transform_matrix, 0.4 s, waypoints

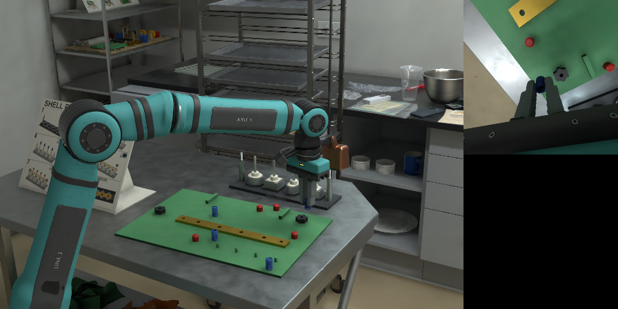R 805 -119 97, 0 0 -100, -15 99 0, 15. Camera -188 -1311 799, 50 79 -35, 84 -55 -3
matrix: -0.989 -0.147 0.005 0.805 -0.147 0.989 0.001 -0.119 -0.005 0.000 -1.000 0.097; gripper: 0.015

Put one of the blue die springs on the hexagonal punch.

matrix: -0.989 -0.148 0.002 0.862 -0.148 0.989 0.001 -0.061 -0.002 0.001 -1.000 0.157; gripper: 0.000
